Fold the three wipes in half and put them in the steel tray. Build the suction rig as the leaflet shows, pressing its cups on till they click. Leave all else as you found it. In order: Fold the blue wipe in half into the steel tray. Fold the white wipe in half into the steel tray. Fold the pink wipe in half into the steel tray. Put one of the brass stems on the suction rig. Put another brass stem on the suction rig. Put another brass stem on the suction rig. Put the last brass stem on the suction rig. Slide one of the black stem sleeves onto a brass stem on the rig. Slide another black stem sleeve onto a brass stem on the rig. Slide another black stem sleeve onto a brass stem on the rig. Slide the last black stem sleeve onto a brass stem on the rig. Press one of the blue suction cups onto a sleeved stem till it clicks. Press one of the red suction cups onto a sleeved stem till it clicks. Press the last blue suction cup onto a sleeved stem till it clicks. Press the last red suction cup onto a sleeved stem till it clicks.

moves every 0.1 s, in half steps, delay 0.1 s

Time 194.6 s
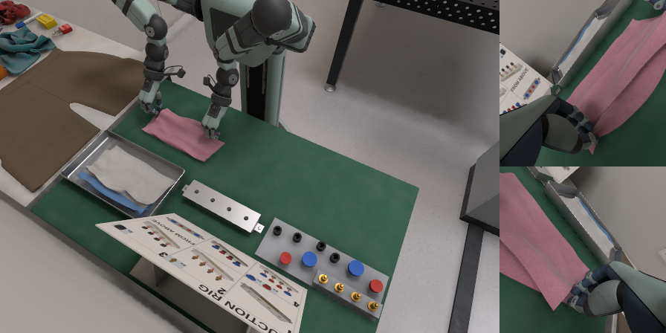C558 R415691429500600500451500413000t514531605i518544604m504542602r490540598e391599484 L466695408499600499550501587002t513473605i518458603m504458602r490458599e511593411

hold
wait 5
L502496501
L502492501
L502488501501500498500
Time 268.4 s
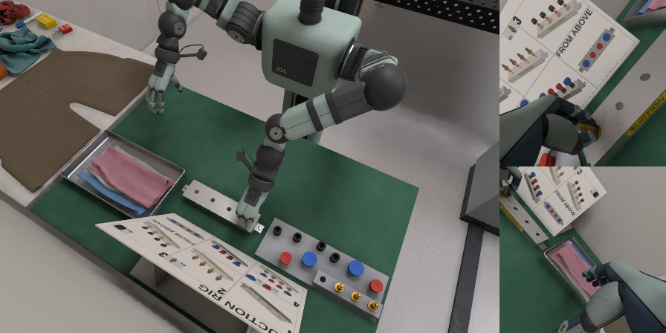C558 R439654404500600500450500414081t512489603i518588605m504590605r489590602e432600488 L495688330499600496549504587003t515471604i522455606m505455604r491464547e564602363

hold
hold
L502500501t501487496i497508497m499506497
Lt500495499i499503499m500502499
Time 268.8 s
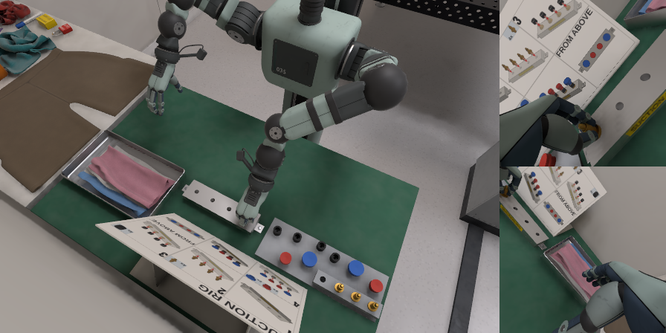C558 R438654404500600500450500414081t512489603i518588605m504590605r489590602e432600488 L495688330499600496549504587003t514470604i522455606m505455604r491464547e564602363

Lt500501500i500499500m500499500
hold
Li500499500m500499500
Lt500500499i500499500m500499500
Lt500502500i500497500m500496500
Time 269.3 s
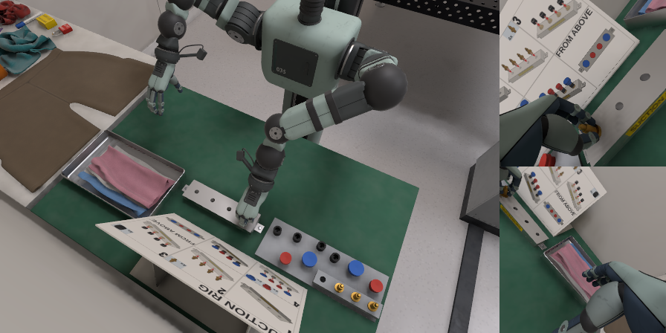C558 R438654404500600500450500414081t512489603i518588605m504590605r489590602e432600488 L495688330499600496549504587007t514473604i522453606m505454605r491464547e564602363

Lt499507500i499491499m500491500r500501502
Lt499512500i500487499m500486500r501502505
Lt499509500i499490499m500489500r501502506
Lt499504500i498494500m500494501r501501505
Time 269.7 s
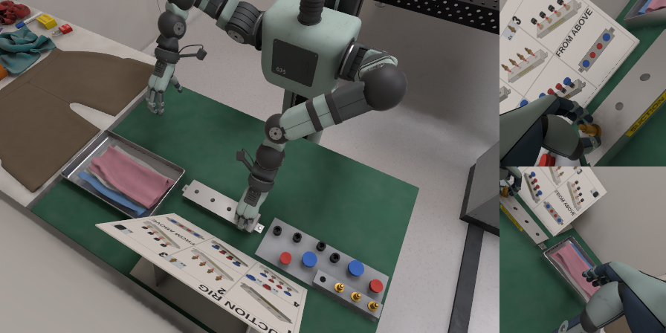C558 R438654404500600500450500414081t512489603i518588605m504590605r489590602e432600488 L495688330499600497549504587024t513480604i522444605m505443605r491466550e564602363

Lt499499500r500500504
hold
hold
L502496501
L502486501
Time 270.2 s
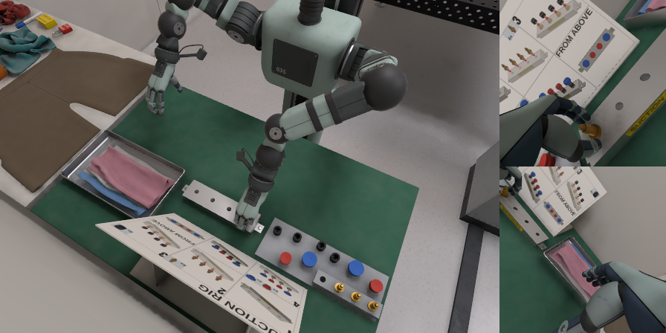C558 R438654404500600500450500414081t512489603i518588605m504590605r489590602e432600488 L495688330499600497549504587029t512481604i520440605m505440605r492466555e564602363

L503474499
L517460489503500499500
L533454476506502499500
L544468466
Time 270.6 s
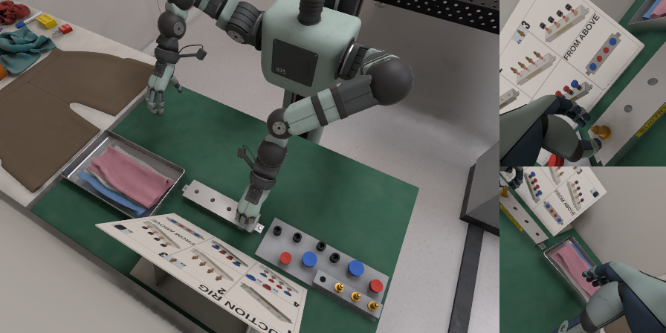C558 R438654404500600500450500414081t512489603i518588605m504590605r489590602e432600488 L497681328499600498549502587029t512481604i520440605m505440605r492466555e567599364

L548486462503500499500
L550496461
L551496459
L552496457
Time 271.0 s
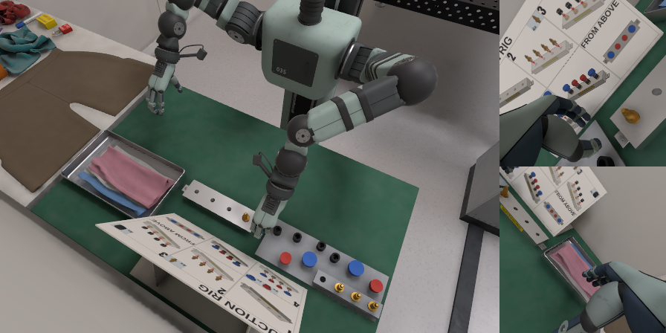C558 R438654404500600500450500414081t512489603i518588605m504590605r489590602e432600488 L507679320500600500550500587029t512481604i520440605m505440605r492466555e576598363

L555498457
L555498457
L556498455
L557498453e539516492
